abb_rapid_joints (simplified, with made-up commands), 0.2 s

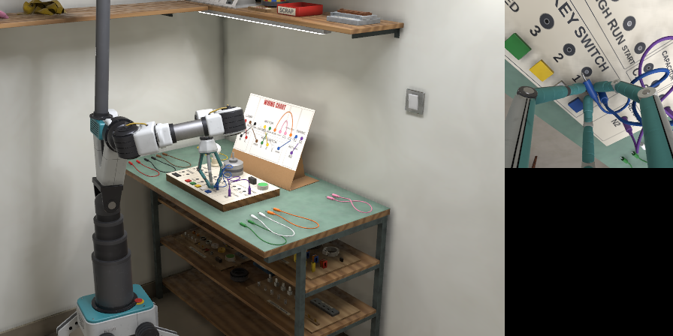R joints 107 25 -106 105 -86 88 -46, 451 -52 871, 1 -21 -98, 56 -81 18, 13, tips 0 -12 199, 12 7 200, -11 5 199. Torso joints 285. Base. Camera -656 -2544 1935, 44 83 -34, 89 -46 0
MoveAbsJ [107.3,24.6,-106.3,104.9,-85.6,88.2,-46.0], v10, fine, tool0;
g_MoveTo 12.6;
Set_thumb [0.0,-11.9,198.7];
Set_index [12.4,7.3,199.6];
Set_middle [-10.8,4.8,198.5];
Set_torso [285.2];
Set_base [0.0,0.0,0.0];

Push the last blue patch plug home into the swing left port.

g_MoveTo 0.2;
Set_thumb [0.0,-9.5,197.8];
Set_index [7.0,4.2,197.1];
Set_middle [-7.0,6.0,197.6];
Set_base [0.0,-0.2,0.0];
